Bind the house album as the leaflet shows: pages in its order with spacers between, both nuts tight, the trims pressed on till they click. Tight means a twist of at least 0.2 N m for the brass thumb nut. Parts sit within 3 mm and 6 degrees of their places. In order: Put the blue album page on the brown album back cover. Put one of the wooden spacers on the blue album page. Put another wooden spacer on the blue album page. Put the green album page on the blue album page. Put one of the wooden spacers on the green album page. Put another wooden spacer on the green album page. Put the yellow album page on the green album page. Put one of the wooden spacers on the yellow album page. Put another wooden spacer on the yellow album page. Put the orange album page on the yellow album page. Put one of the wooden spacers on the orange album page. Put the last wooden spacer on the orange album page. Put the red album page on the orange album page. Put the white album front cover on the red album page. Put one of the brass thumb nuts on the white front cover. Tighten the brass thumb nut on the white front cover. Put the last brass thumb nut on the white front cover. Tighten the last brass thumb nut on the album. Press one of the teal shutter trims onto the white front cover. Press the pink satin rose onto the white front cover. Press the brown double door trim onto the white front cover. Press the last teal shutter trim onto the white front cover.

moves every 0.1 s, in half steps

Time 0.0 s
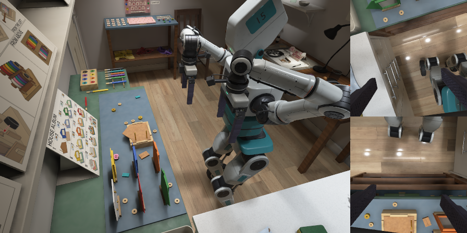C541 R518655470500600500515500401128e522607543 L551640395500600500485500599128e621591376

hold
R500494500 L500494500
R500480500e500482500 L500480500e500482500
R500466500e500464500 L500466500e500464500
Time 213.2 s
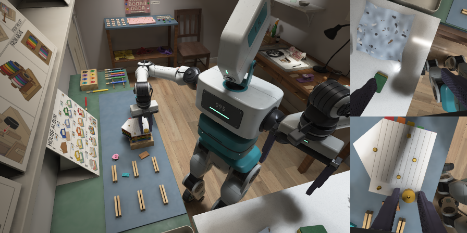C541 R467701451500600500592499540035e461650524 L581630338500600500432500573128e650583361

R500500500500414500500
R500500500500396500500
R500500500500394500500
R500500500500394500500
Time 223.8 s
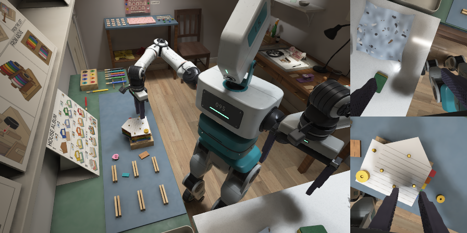C541 R457695476500600500442500581040e482627546 L581630338500600500432500573128e650583361

R490502528500462500500e527488517
R490504528500462500500
R492504527500462500500
R491502525500464500500
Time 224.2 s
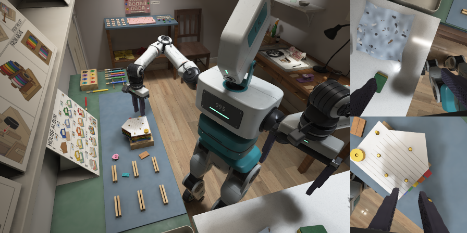C541 R455696482500600500421500561040e488624549 L581630338500600500432500573128e650583361

R492502527500464500500
R493504529500462500500
R495506528500462500500
R495508528500464500500
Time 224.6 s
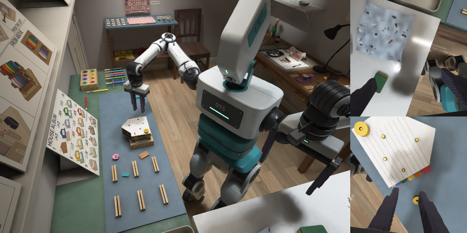C541 R454697488500600500407500536040e493621551 L581630338500600500432500573128e650583361

R493516529501464502500
R493526529501462502500
R496536530500462500500
R496542530500464500500
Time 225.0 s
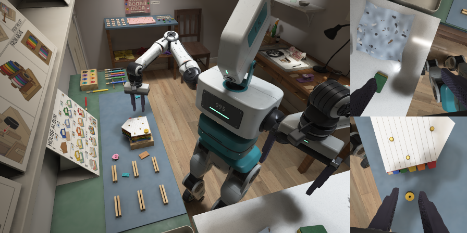C541 R452702495500600500400500508040e497619553 L581630338500600500432500573128e650583361

R496544532502464499500
R496546532502464499500e507504506
R497546528500466500500
R497540523500470500500
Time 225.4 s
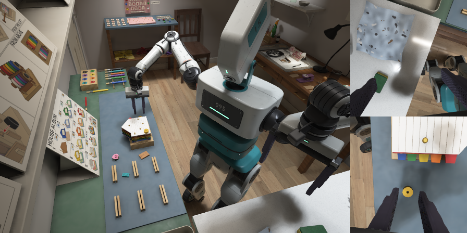C541 R451713501500600500402500481040e499619553 L581630338500600500432500573128e650583361

R499530518500482500500
R499520507500492500500
R501510502
hold
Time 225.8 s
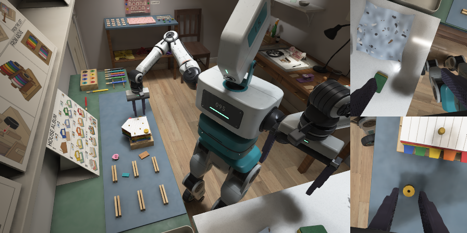C541 R451718504501600500404501471040e498619553 L581630338500600500432500573128e650583361

hold
hold
R498506501
R498512501
R499522498501498502500
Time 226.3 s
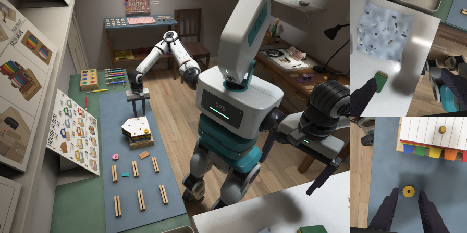C541 R451719504500600500404501472040e497619553 L581630338500600500432500573128e650583361

R501530497
R501526497
R500516500
R500508500498500501500
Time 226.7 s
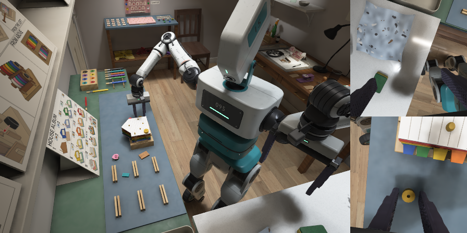C541 R451724503500600501404500471040e495620552 L581630338500600500432500573128e650583361

R500502500
hold
hold
R500500500500500500460
hold
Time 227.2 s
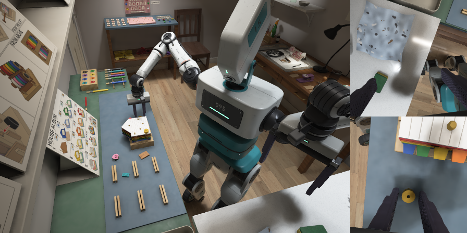C541 R451724503500600500404500471040e495620552 L581630338500600500432500573128e650583361

hold
hold
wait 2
R500498500
R498488496
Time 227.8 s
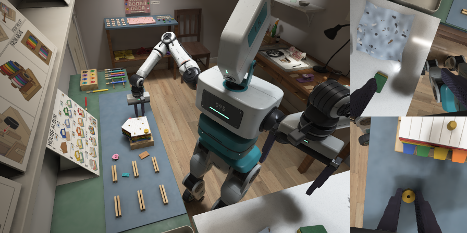C541 R451724503500600500404500471025e495620552 L581630338500600500432500573128e650583361

R499476492500496500500
R496454480500490500500
R495432467500486500500
R493420457502480499500e492514501
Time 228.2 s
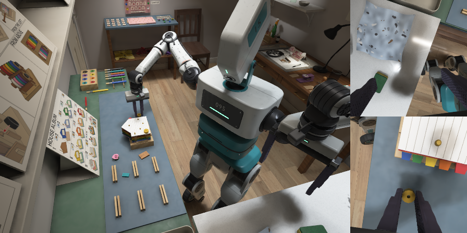C541 R450714499499600500406499465025e496620553 L581630338500600500432500573128e650583361

R494418450502476499500
R493426444499474498500
R494440440499470498500
R494458435500468500500
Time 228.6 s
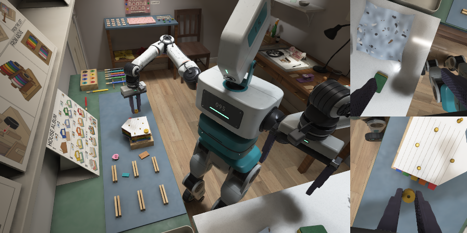C541 R449698487500600500416500446025e489625550 L581630338500600500432500573128e650583361

R497472432500466500500
R498484434499464498500
R498490435499464498500
R500492435500466500500
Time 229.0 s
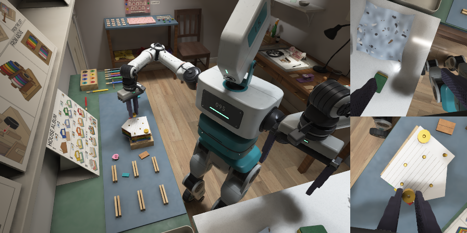C541 R448693472500600500433500426025e476634542 L581630338500600500432500573128e650583361

R501492436499466503500
R502494438498464501500
R504494439500464500500
R504494439500466500500
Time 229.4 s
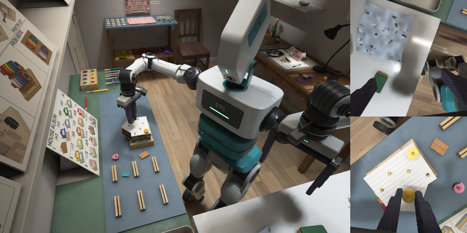C541 R449692459500600500456500410025e464643530 L581630338500600500432500573128e650583361

R503494442500468500500
R504498453500472500500
R503504466500480500500
R503506481498490501500
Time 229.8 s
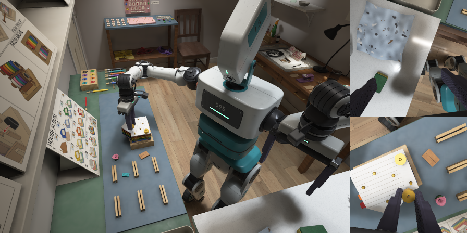C541 R450692448500600500475500403025e458649518 L581630338500600500432500573128e650583361

R500506496498496501500
R500504500
hold
hold
